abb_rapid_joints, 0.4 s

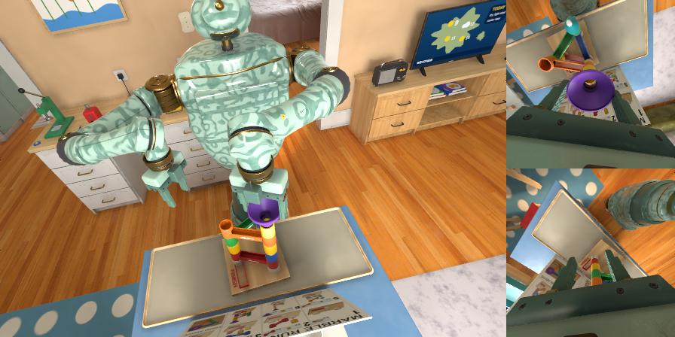R joints 87 54 -69 123 -135 133 143, 383 -231 300, 1 0 -100, -84 55 -1, 53. L joints 106 0 -89 56 140 -121 67, 535 -7 346, 1 2 -100, 52 86 2, 78. Torso joints 408. Base. Camera 883 -35 814, -72 4 -69, 18 98 -13
T_ROB_R: MoveAbsJ [86.6,53.8,-69.0,122.5,-135.1,132.6,142.8], vmax, fine, tool0;
T_ROB_R: g_MoveTo 53.0;
T_ROB_L: MoveAbsJ [105.9,-0.3,-89.0,55.5,139.7,-121.1,66.8], vmax, fine, tool0;
T_ROB_L: g_MoveTo 78.0;
Set_torso [408.1];
Set_base [0.0,0.0,0.0];

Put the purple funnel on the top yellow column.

T_ROB_L: MoveAbsJ [104.6,1.0,-89.1,58.4,138.3,-119.3,67.5], vmax, fine, tool0;
T_ROB_L: g_MoveTo 68.1;
